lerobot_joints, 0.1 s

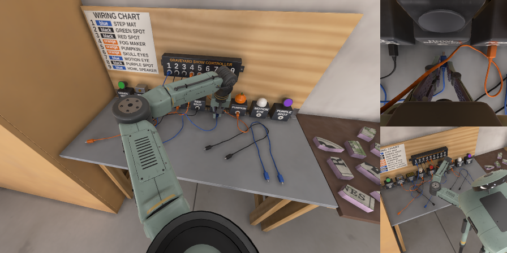R joints -45 96 90 92 -84 -79 -49, 845 -13 43, 29 0 -96, 1 -100 0, 13. Torso joints 617. Base. Head 11 46. Camera 236 15 548, 69 13 -71, 19 -98 0
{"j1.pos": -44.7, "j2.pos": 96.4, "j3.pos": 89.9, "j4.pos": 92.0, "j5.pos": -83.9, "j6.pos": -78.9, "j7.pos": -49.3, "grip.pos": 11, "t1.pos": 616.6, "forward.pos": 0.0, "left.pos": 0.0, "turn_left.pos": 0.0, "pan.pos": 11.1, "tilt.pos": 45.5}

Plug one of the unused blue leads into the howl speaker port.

{"j1.pos": -45.0, "j2.pos": 96.4, "j3.pos": 89.9, "j4.pos": 92.2, "j5.pos": -83.6, "j6.pos": -78.7, "j7.pos": -49.1, "grip.pos": 0, "t1.pos": 616.6, "forward.pos": 0.2, "left.pos": 0.0, "turn_left.pos": 0.0, "pan.pos": 11.0, "tilt.pos": 45.6}
